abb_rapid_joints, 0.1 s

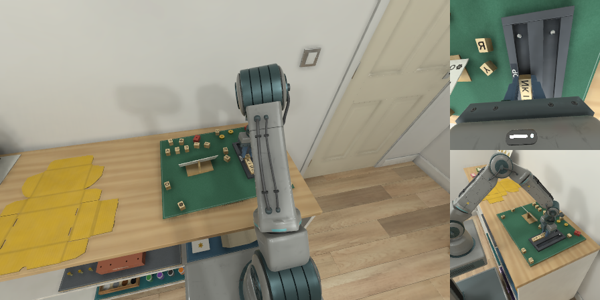R joints 0 43 -18 98 27 47 -38, 575 -90 52, -3 14 -99, 8 -99 -14, 25. Torso joints 507. Base. Camera 2 134 719, 68 -14 -72, -20 -98 0
MoveAbsJ [0.4,43.0,-17.6,98.1,26.9,47.2,-38.0], vmax, fine, tool0;
g_MoveTo 25.0;
Set_torso [506.8];
Set_base [0.0,0.0,0.0];

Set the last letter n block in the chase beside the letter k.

MoveAbsJ [-2.5,43.1,-19.4,99.4,25.1,44.4,-35.5], vmax, fine, tool0;
g_MoveTo 16.8;
